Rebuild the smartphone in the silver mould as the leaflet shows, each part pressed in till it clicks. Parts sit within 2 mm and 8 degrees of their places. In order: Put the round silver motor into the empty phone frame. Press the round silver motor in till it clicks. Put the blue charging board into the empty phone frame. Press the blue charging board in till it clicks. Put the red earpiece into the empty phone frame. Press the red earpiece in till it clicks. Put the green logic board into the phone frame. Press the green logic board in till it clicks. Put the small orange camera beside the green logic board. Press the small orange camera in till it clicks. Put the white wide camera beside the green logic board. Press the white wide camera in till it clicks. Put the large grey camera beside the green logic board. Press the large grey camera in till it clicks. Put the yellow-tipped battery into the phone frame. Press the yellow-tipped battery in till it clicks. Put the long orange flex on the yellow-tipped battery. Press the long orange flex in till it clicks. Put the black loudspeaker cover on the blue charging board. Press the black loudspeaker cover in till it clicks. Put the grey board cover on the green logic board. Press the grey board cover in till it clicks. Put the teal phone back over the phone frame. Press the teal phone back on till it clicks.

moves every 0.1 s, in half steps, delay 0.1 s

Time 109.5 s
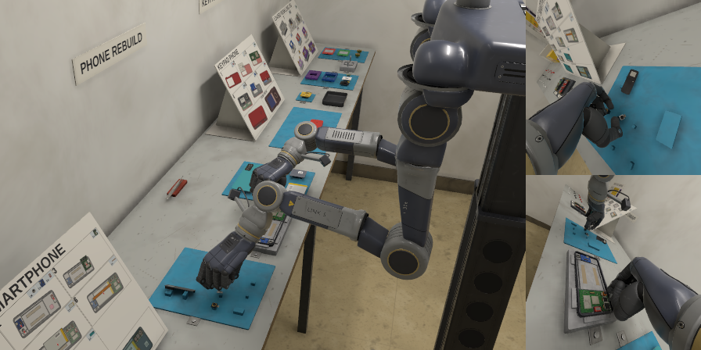C530 R508708560472591470436459435000t521544580i518548624m506543574r490541566l478539560e608672569 L483710482496600497581505558008t518469607i518437608m507456574r490460566l479461560e579672468

R502512501 L503498499
R500510500
R503512499
R503516499i499500500
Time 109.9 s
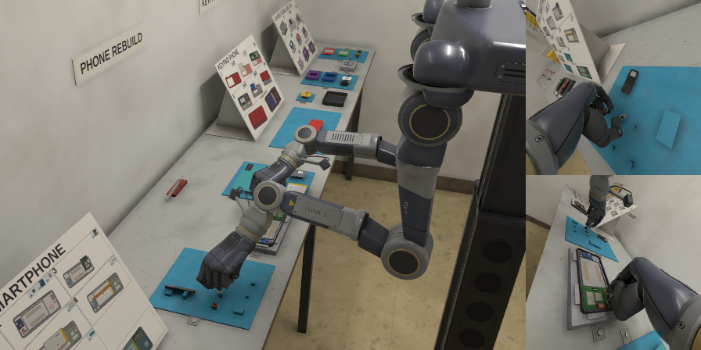C530 R507710560471591470436459435000t521544580i518548624m506543574r490541566l478539560e608672569 L483710482496600497581505558008t518469607i518437608m507456574r490460566l479461560e579672467

R503520499
R503522499
R503524499i500501500
R503526499
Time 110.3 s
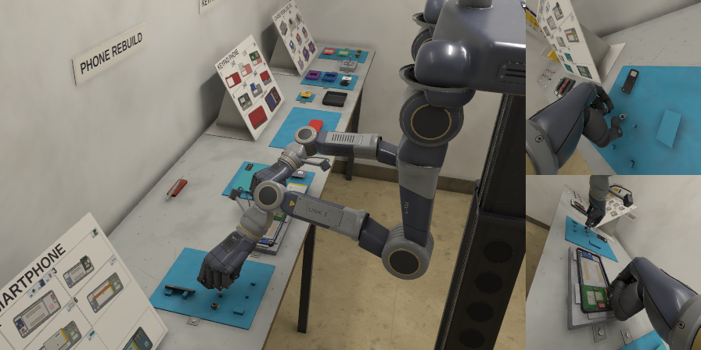C530 R507710560470591470437458435000t521544580i517548624m506543574r490541566l478539560e607672569 L484710482496600498581505558008t518469607i518437608m507456574r490460566l479461560e579671468

R503524499
R503520499i500501500
R504512498
R504504498
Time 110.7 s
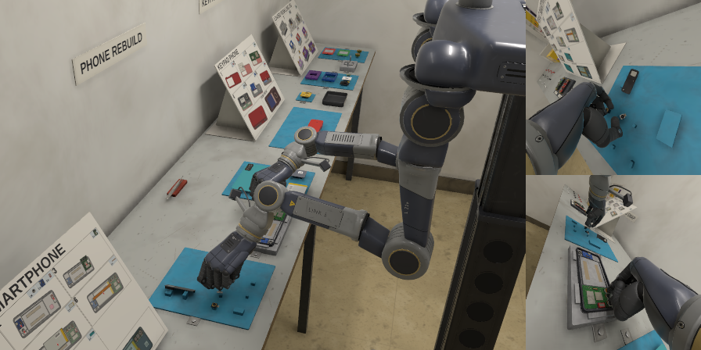C530 R507710560471591470437458435000t521544580i517547624m506543574r490541566l478539560e608672569 L483710482496600498581505558008t518469607i518437608m507456574r490460566l479461560e579672468

R503496499
R503484499
R503472499
R504464498i500501500
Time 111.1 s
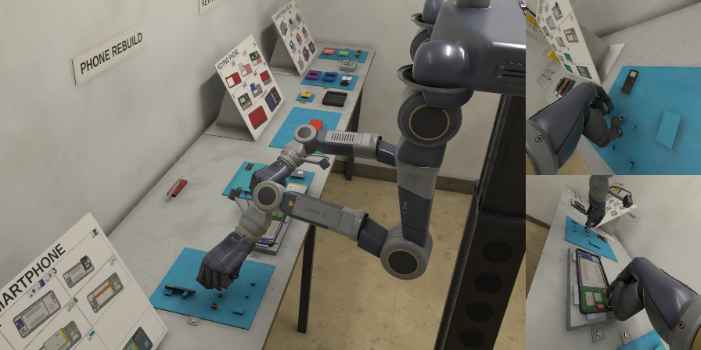C530 R507708560472591470436459435000t521544580i518546624m506543574r490541566l478539560e608672569 L483710482496600497581505558008t518469607i518437608m507456574r490460566l479461560e579672467

R503468499
R503478499i500501500
R500488500i499503501
hold
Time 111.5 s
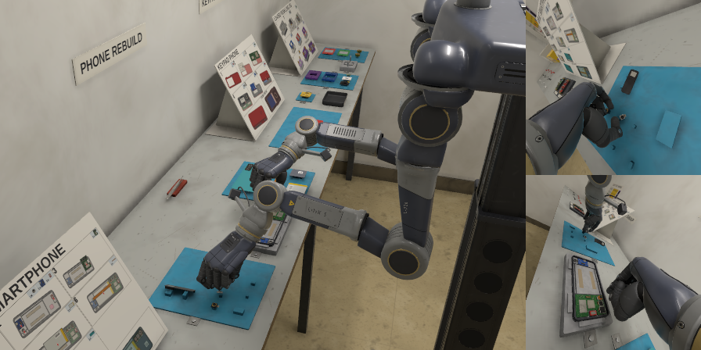C530 R508702560472591471436459435000t521543580i518545623m506543574r490541566l478539560e608672569 L483710482496600497581505558008t518469607i518437608m507456574r490460566l479461560e579672468

Ri500502501
R503500499i500502501
hold
L502506501
L502512501500498500500
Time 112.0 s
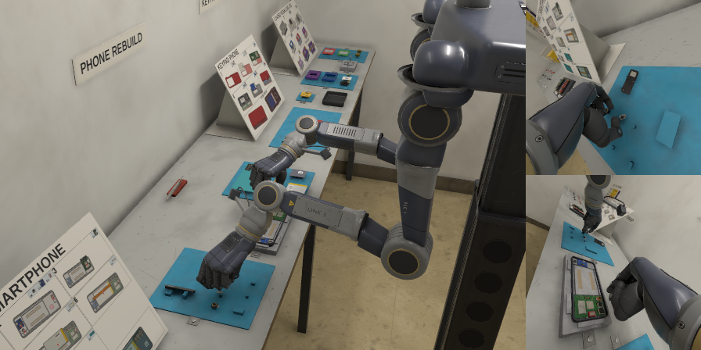C530 R507702560472591470436459435000t521544580i518547624m506543574r490541566l478539560e608672569 L483711482496600497581505558008t518469607i518437608m507456574r490460566l479461560e579672467

L502520501
L500526500499496502500
L500524500
L502518501
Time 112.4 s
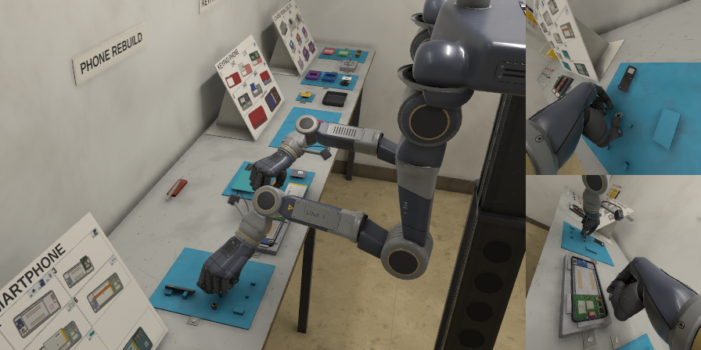C530 R507702560472591470436459435000t521544580i518547624m506543574r490541566l478539560e608672569 L483716483496600497580505560008t518469607i518437608m507456574r490460566l479461560e579672467

L502514501
L503510499
hold
hold
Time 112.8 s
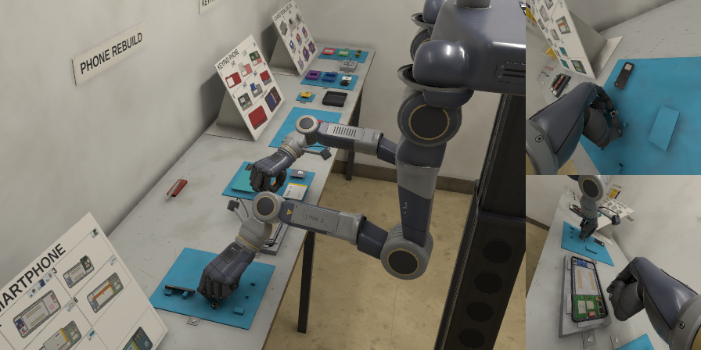C530 R507702560472591470436459435000t521544580i518547624m506543574r490541566l478539560e608672569 L483718483496600497580505560008t518469607i518437608m507456574r490460566l479461560e579672467

Lt500497500i500502500
Lt500495500i500505500
hold
Li501505500
Li501505500
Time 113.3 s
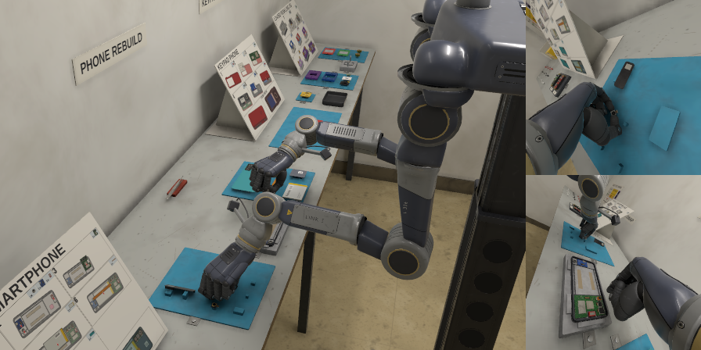C530 R507702560472591470436459435000t521544580i518547624m506543574r490541566l478539560e608672569 L483718483496600497580505560001t518465607i518441608m507456574r490460566l479461560e579672467

Lt500499500i501505500
Lt500501499i500500499m500500499r500500499l500500499
Lm500500498r500499498l500500498
Lt500497498i500502499m500500497
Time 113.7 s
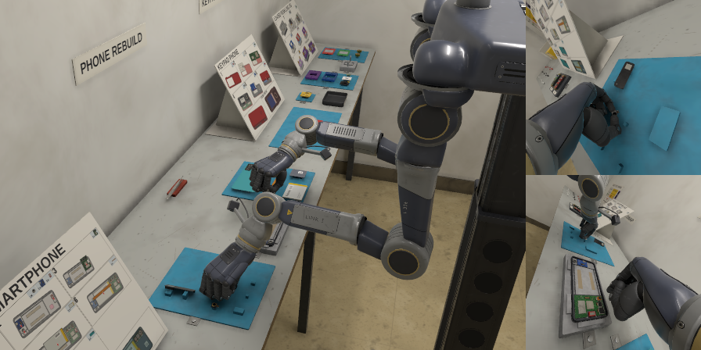C530 R507702560472591470436459435000t521544580i518547624m506543574r490541566l478539560e608672569 L483718483496600497580505560001t518466606i519443607m507456573r490460565l479461559e579672467

Lt500498499r500499498l500499498
Lm500500498
Lt500499500r500500498
hold
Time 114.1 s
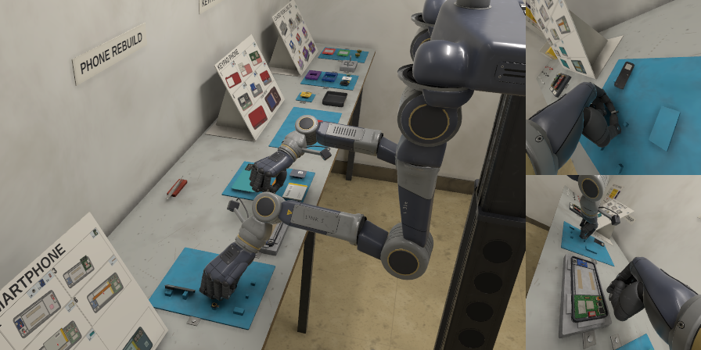C530 R507702560472591470436459435000t521544580i518547624m506543574r490541566l478539560e608672569 L483718483496600497580505560000t518464606i519445607m507456570r490459563l478460557e579672467

Ll501500499
hold
hold
L503500502
hold
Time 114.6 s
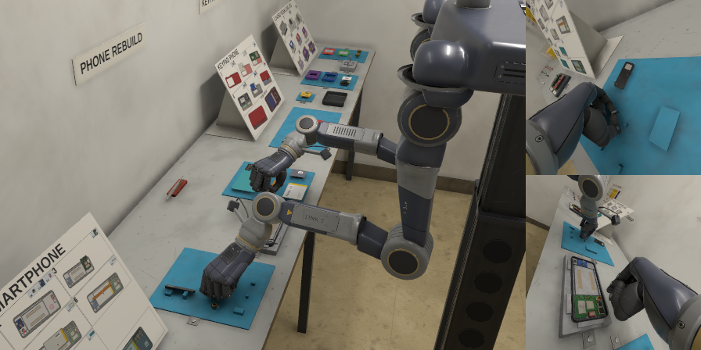C530 R507702560472591470436459435000t521544580i518547624m506543574r490541566l478539560e608672569 L483718483496600497580505560000t517464606i519445608m507456570r491459562l479460556e579672467

hold
hold
hold
L503496499
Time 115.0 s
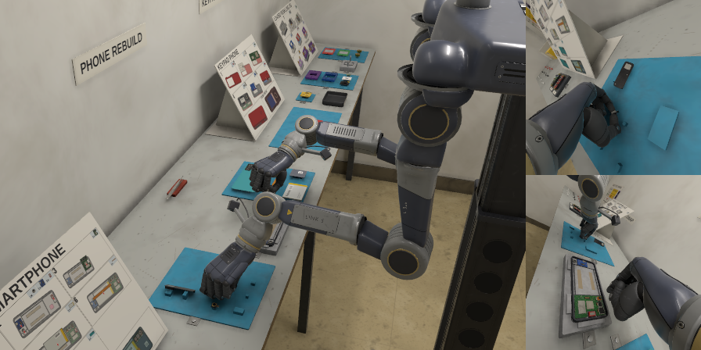C530 R507702560472591470436459435000t521544580i518547624m506543574r490541566l478539560e608672569 L483719483496600497580505560000t517464606i519445608m507456570r491459562l479460556e579672467

L503492499
L503490499500502500500
L500486500500510500500
L500486500500522500500
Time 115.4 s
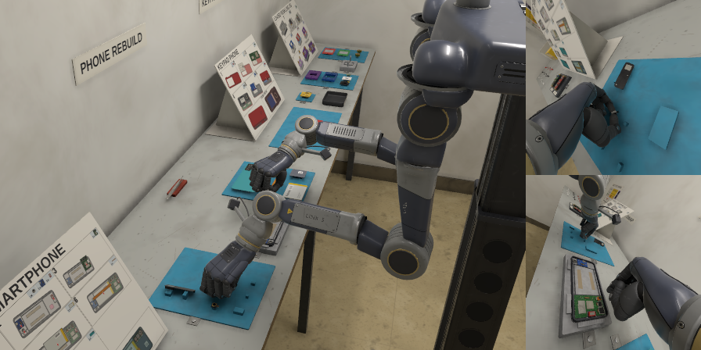C530 R507702560472591470436459435000t521544580i518547624m506543574r490541566l478539560e608672569 L483717483496600497582505557000t517464606i519446607m507456570r491459562l479460556e580672467

L499492502500540500500
L497496505501556498500
L497498505501564498500
L497498505502566501500
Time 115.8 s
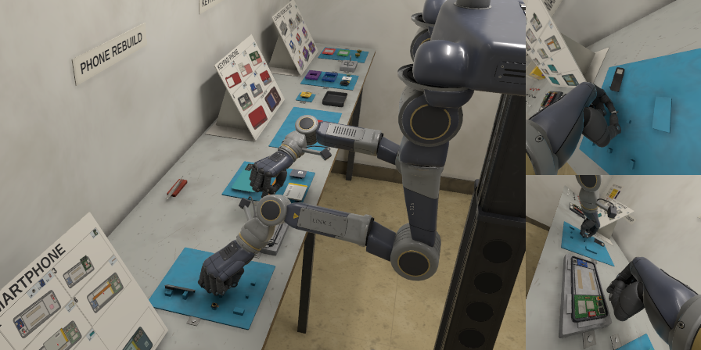C530 R507702560472591470436459435000t521544580i518547624m506543574r490541566l478539560e608672569 L482716484497600499598504521000t517464606i519446607m507456570r491459562l479460556e585671467

L497498505502566501500
L496498502500568500500
L495498504500568500500
L496498507500568500500
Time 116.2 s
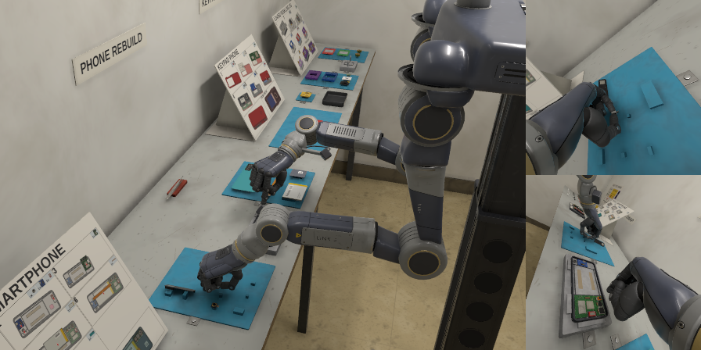C530 R507702560472591470436459435000t521544580i518547624m506543574r490541566l478539560e608672569 L481715485497600501596503471000t517464606i519446607m507456570r491459562l479460556e584671468

L497500505500568500500
L497498505500568500500
L497498505500568500500
L497498505500568500500t500499499
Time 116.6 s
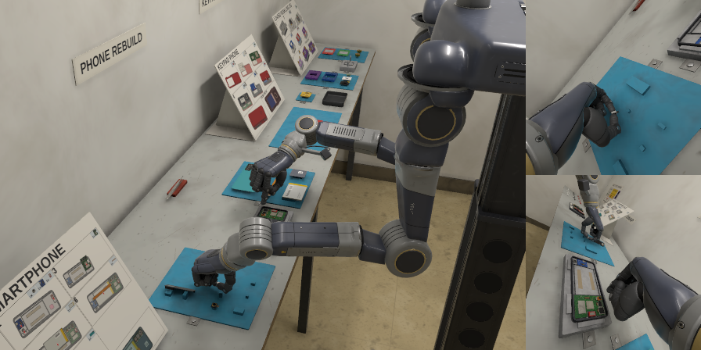C530 R507702560472591470436459435000t521544580i518547624m506543574r490541566l478539560e608672569 L480716487498600502568503427000t517464606i519446607m507456570r491459562l479460556e573671470

L496498507500568500500
L496500507500568500500
L497500505500566500500
L497498505500566500500
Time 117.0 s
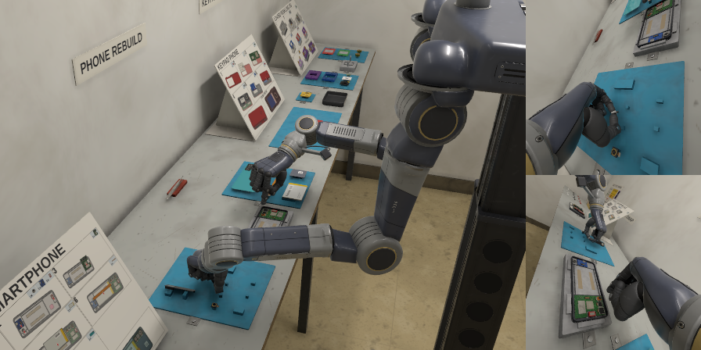C530 R507702560472591471436459435000t521544580i518547624m506543574r490541566l478539560e608672569 L479716488499600503528503404000t517464606i519446607m507456570r491459562l479460556e557669469

L497498505498562499500
L498502503498554499500
L499506502500538500500
L502508501500520500500
